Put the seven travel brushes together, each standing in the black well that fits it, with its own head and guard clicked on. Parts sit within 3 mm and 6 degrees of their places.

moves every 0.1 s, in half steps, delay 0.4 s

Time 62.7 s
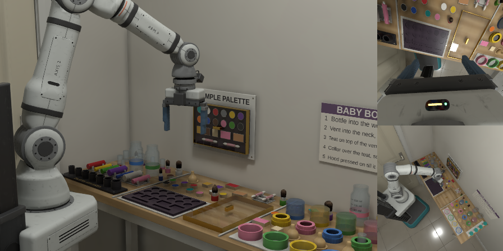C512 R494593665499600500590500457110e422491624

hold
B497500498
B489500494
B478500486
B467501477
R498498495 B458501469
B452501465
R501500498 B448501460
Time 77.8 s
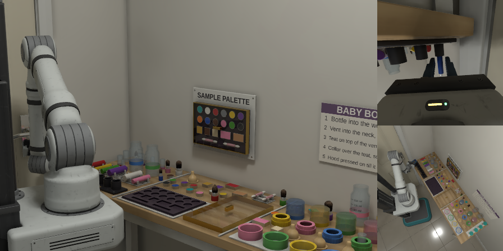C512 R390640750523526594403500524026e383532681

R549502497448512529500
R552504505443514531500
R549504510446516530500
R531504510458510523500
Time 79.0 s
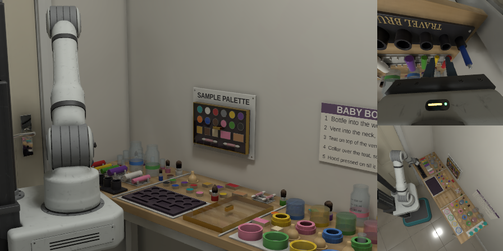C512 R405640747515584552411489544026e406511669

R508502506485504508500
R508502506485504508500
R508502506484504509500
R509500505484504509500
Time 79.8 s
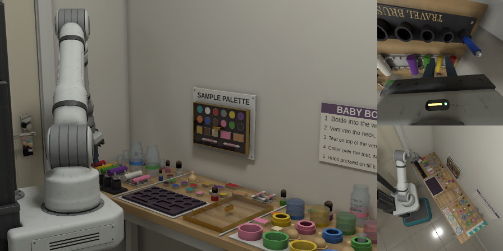C512 R410640750506595530416489553026e412513673

R522504535444514533500
R520504531448512529500
R515504526456510524500
R512502520467508519500
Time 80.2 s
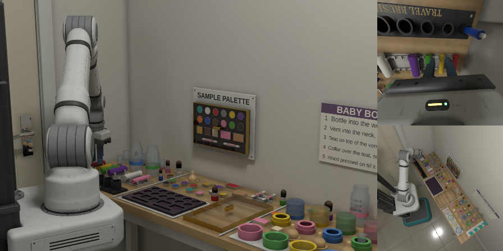C512 R413641753495600508420491559026e416518678

R509500514477506513500
R505500507487504507500
R502500501
hold
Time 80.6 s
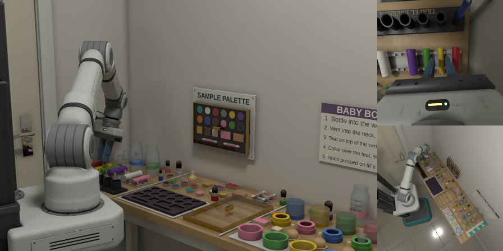C512 R417642760476594476426499568026e425538692

hold
hold
R497516501
R497530501
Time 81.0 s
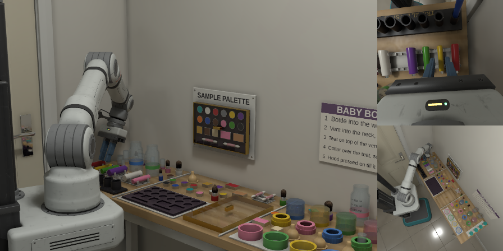C512 R417642761471590469428501570026e427546697

R498538499
R498530499
R498518499
hold
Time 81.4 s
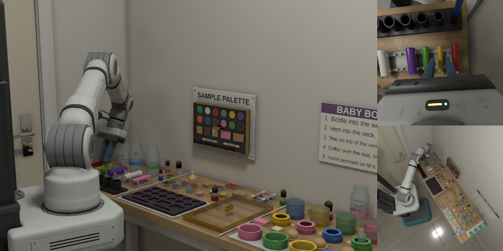C512 R417645761471590469428501569026e427548697

hold
R501498498502500501475
hold
hold
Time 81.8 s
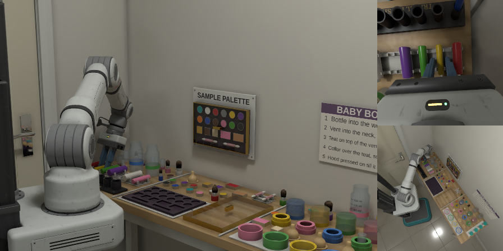C512 R417649761471590469428501569026e427550698

hold
hold
hold
R500500500
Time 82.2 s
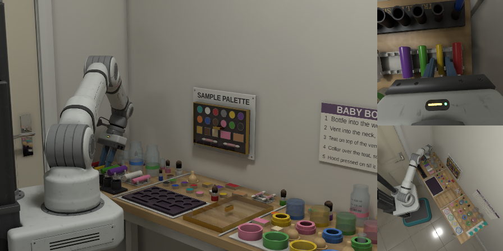C512 R417649761471591470428500569026e427550698

hold
hold
hold
R500480500
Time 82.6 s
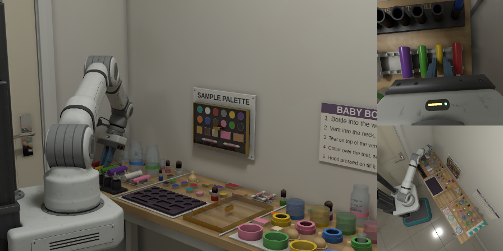C512 R417649761471591470428500570014e427550698

R502462501504500497500
R503450506516496488500
R504454509529494479500
R502460508542492472500
R499466502550490466500
R489472494555488461500
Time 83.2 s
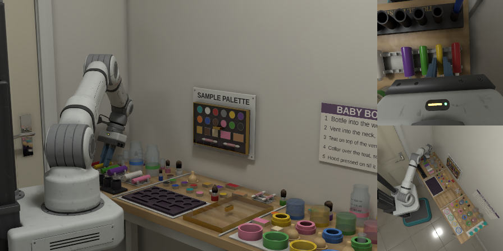C512 R417646761471591470428500570014e427547697

R480476487555488461500
R477482483546490468500
R480486482536492476500
R482490483529494479500
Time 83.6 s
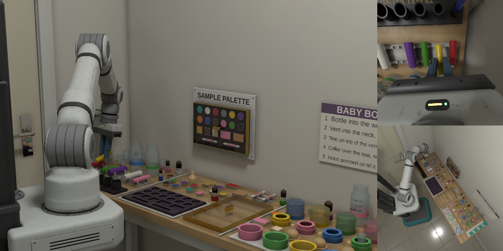C512 R418638762489599495424495565014e422529687

R482492483529494479500
R479494480526494480500
R481496481525496484500
R482496483524496485500
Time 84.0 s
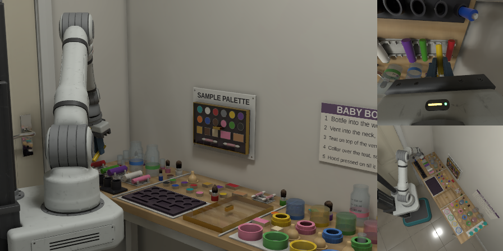C512 R414634759511595528418493557014e413515674

R482496483524496485500
R478496477526494480500
R474496472534494475500
R467496469539492473500
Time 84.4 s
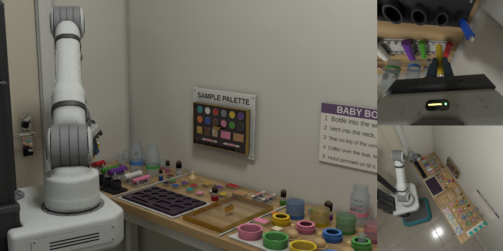C512 R409633755523585547415494552014e407510668

R462498469541492474500
R465500468540492476500
R473500474531492480500
R483500482522494484500
